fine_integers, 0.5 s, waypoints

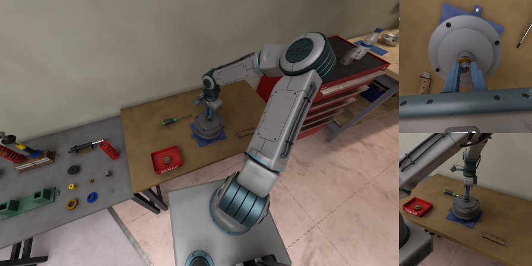R 530 -38 159, 0 1 -100, 83 55 1, 18. Base. Head -12 55. Camera -6 134 796, 55 -12 -82, -22 -98 0
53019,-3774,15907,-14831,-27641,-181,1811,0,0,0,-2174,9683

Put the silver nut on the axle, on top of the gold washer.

52913,-3757,15884,-27567,-14896,-13,28,-2,3,0,-2163,9684
